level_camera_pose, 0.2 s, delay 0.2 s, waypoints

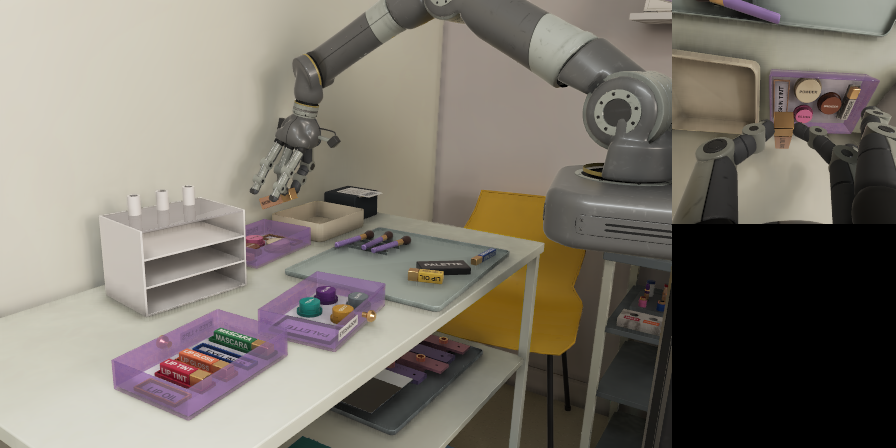R -107 310 1478, -20 98 7, -51 -4 -86, 22, tips 0 -24 175, 30 107 171, 0 21 177, -30 100 175. Base. Camera 460, 0 26 96, 100 -1 0
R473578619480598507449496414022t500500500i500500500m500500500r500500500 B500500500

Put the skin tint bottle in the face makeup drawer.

R474582619480598507449496414008t500513496m500479492
